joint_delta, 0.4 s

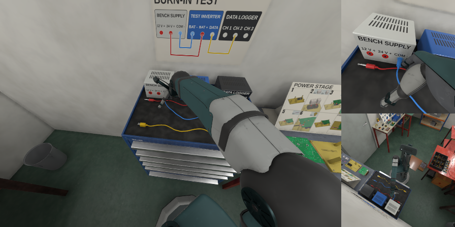R joints -73 24 83 39 52, 218 628 1003, -41 27 -87, 82 53 -22, 67, tips 15 -9 124, 15 102 125, 7 44 75. Torso joints 493. Base. Head 55 50. Camera -15 235 1441, 37 53 -76, 82 -57 0

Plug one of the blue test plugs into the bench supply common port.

R493497505494494498t500500500i507498501m500500500 B500500499 E499500
